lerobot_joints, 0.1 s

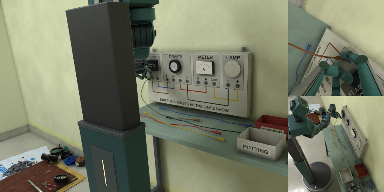R joints -46 56 59 -3 -113 48, 573 389 1041, 68 -5 -73, 73 -5 68, 32, tips 0 29 106, 19 11 153, -18 11 153. Torso joints 707. Base. Camera -645 -620 1357, 73 63 -26, 63 -77 -9
{"j1.pos": -45.7, "j2.pos": 56.1, "j3.pos": 58.9, "j4.pos": -2.6, "j5.pos": -113.2, "j6.pos": 48.4, "grip.pos": 21, "thumb_x.pos": 0.0, "thumb_y.pos": 29.4, "thumb_z.pos": 106.1, "index_x.pos": 18.7, "index_y.pos": 10.8, "index_z.pos": 152.6, "middle_x.pos": -18.3, "middle_y.pos": 10.6, "middle_z.pos": 152.8, "t1.pos": 706.7, "forward.pos": 0.0, "left.pos": 0.0, "turn_left.pos": 0.0}

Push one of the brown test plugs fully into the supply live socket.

{"j1.pos": -45.7, "j2.pos": 55.8, "j3.pos": 59.0, "j4.pos": -2.6, "j5.pos": -113.1, "j6.pos": 48.5, "grip.pos": 21, "thumb_x.pos": 0.0, "thumb_y.pos": 29.3, "thumb_z.pos": 106.1, "index_x.pos": 18.8, "index_y.pos": 10.9, "index_z.pos": 152.5, "middle_x.pos": -18.7, "middle_y.pos": 10.6, "middle_z.pos": 153.5, "t1.pos": 706.6, "forward.pos": -0.1, "left.pos": 0.0, "turn_left.pos": 0.0}
